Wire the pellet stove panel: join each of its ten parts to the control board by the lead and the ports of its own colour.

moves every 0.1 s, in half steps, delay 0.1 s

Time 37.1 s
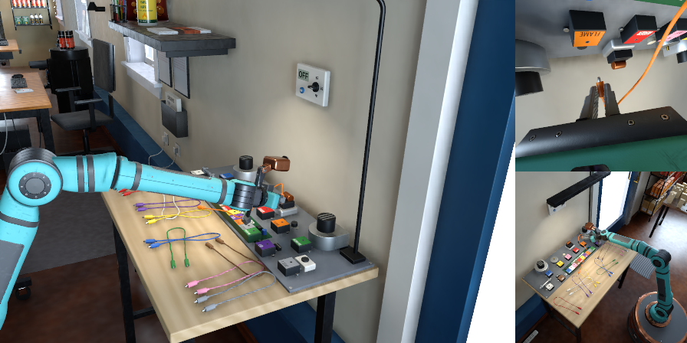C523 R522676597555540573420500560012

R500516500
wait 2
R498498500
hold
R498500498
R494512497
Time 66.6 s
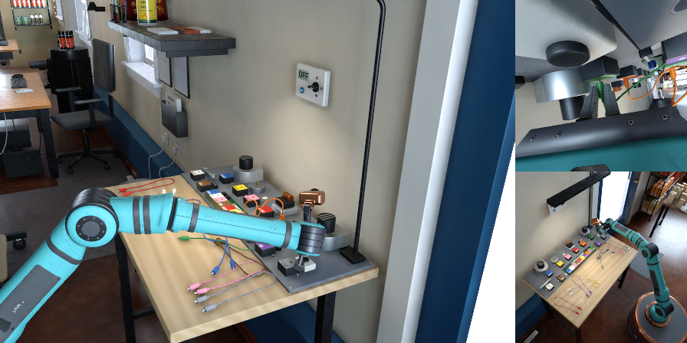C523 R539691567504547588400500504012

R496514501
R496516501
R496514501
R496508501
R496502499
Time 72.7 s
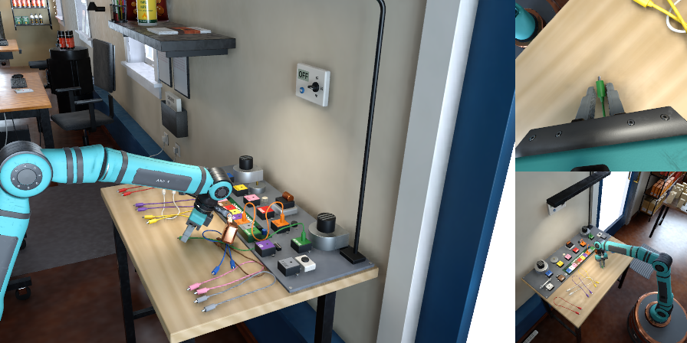C523 R441704579452587504508500600021

R498498500
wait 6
R498500500
hold
hold
R504478499
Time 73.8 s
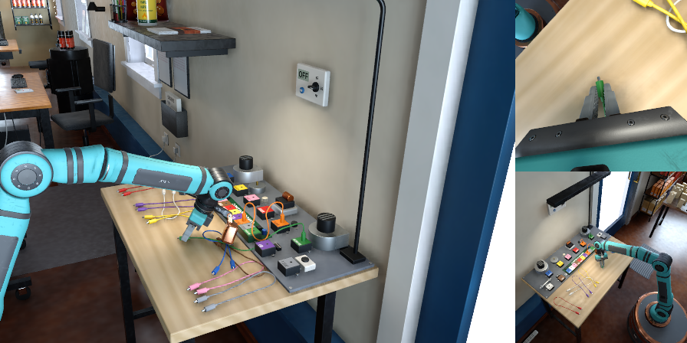C523 R441704579451587504508500600012

R512454498501500496500
R525418498500500488500
R536394500498500477500
R548370502496502463500
R559356502496502453500
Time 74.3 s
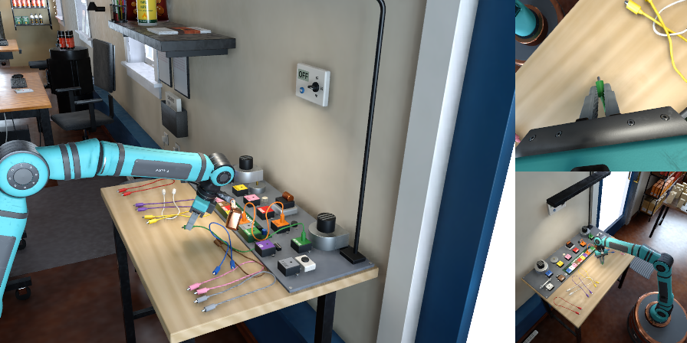C523 R447691579459591503508500600012

R564348503495502444500
R570348504495502442500
R574348506496502440500
R580352507496500440500
R592360509494500440500
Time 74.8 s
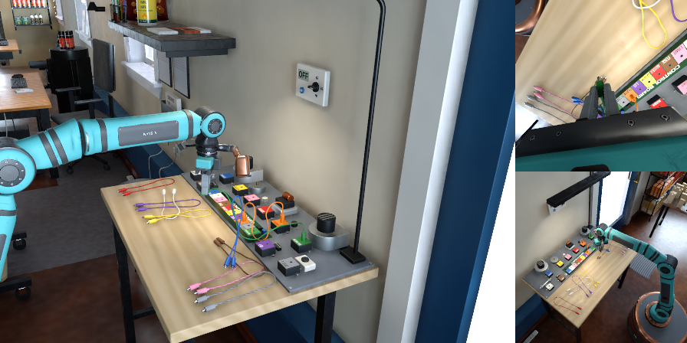C523 R460662579494600500510500599012

R605370514494502440500
R624394521494502440500
R637424527494502438500
R649468533494502438500
R652510536494502438500
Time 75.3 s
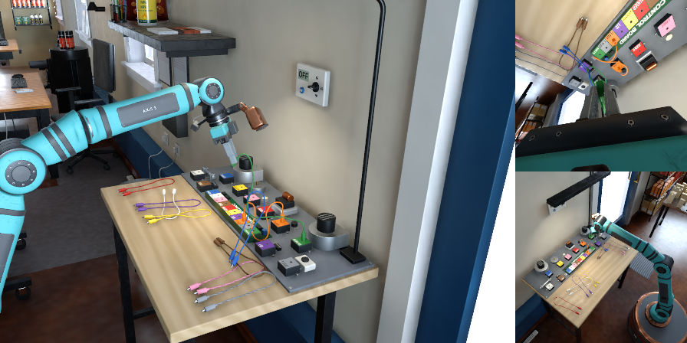C523 R484636582536593496511500599012

R635558531494500440500
R607598524494500440500
R565626511494500442500
R526642500493500444500
R482646485493498454500
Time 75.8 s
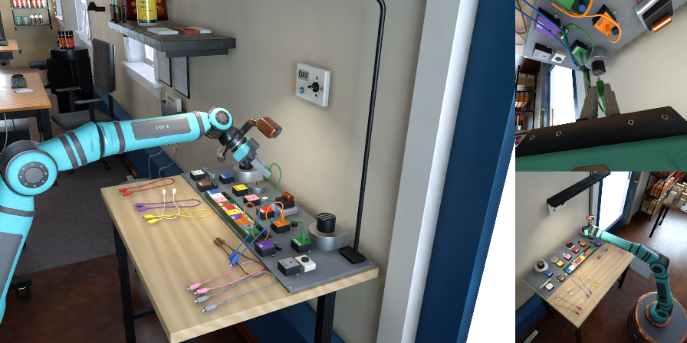C523 R512651588575565490513500599012

R450640473496496465500
R435614467
R437584467499500492500
R451554476
R468532485
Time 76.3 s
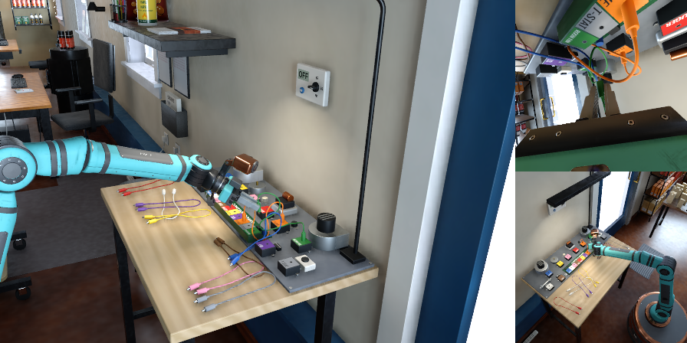C523 R502677582587548489512500599012

R483516491
hold
hold
hold
R498510500500498500500
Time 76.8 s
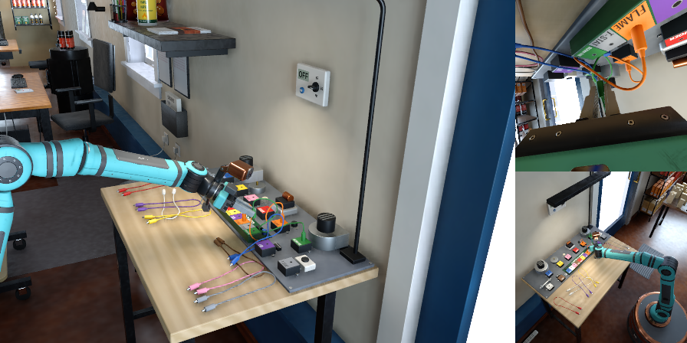C523 R499680581587549489513500599012

R498522500
R498536500
R498538500
R498534502
R498528500
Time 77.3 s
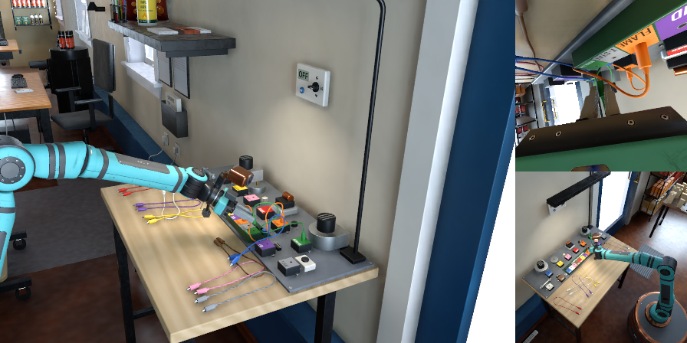C523 R499686581587549489512500599012

R498520500
R498514500
R498510500
R498508500
R496506499502500500500
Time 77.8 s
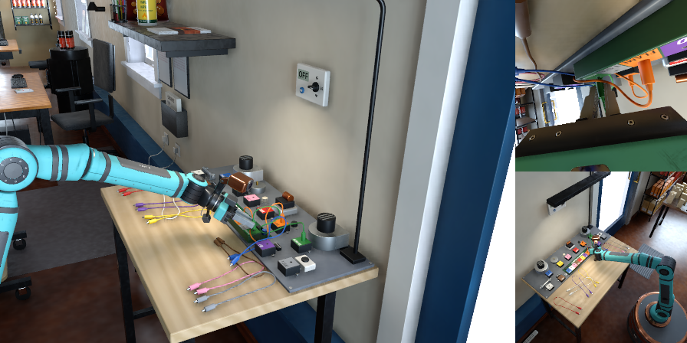C523 R499691581587548489512500599012

hold
hold
R498502500
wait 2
R498508500
R500514500
R500518500
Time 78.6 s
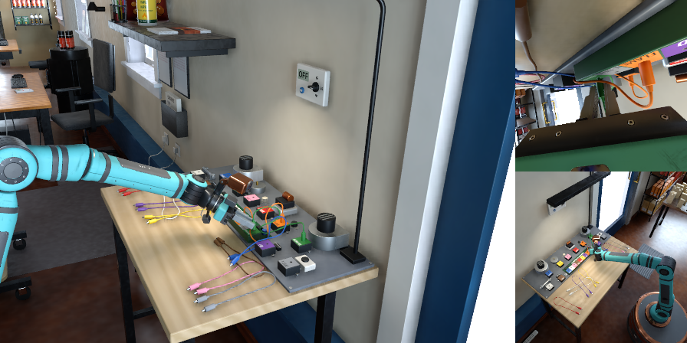C523 R499691581587548490512500599012

R500520500
hold
hold
R500506500
R498496500
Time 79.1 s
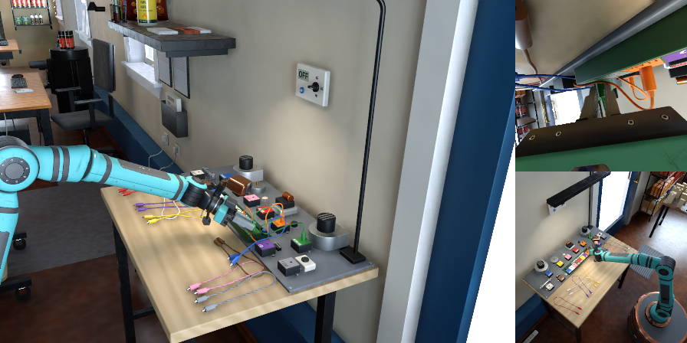C523 R499692581587547489512500599012

hold
R498494500
hold
hold
R496494499500500498510
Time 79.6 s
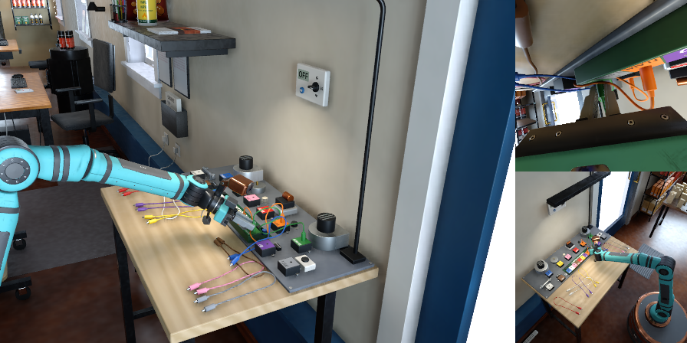C523 R499692581587549489512500599012

R496494499500500498508
hold
R498496500
R492490499
R478474498
R462460484501498504500
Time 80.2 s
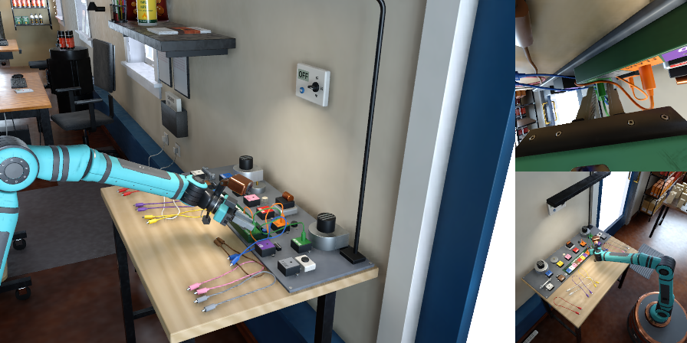C523 R499692581587548489512500599020

R450454461502494514500
R451462439502490527500
R457474430502486539500
R466488427502482547500
R469496430502480551500
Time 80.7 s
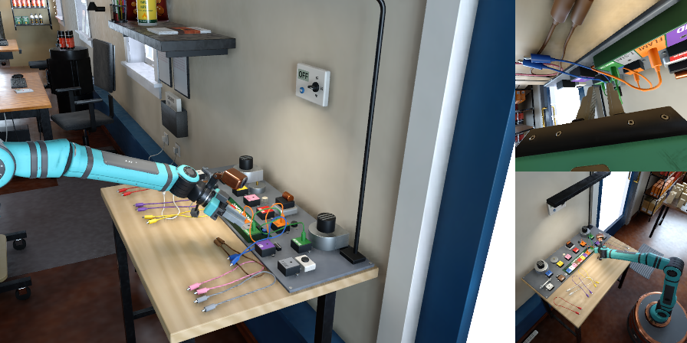C523 R490685572580559494507500600020

R471500430501478553500
R471502430499478553500
R471506430497480554500
R473506431495480554500
R473508431493480554500
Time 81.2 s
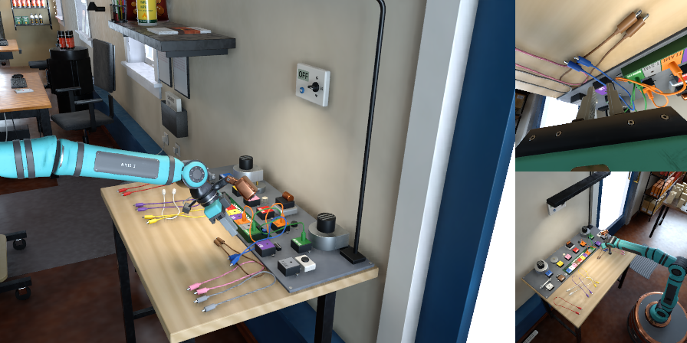C523 R484685557552585504492500600020

R473508429493478552500
R473508429491478551500
R471510428487480551500
R473512429485480552500
R474514427483480552500
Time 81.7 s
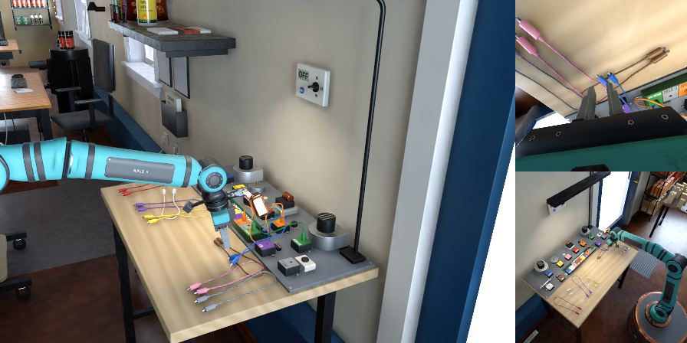C523 R480687543519598505478499598020

R476514427483480550500
R476514427482480550500
R476516427478480549500
R476518427476480549500
R475520429479482543500
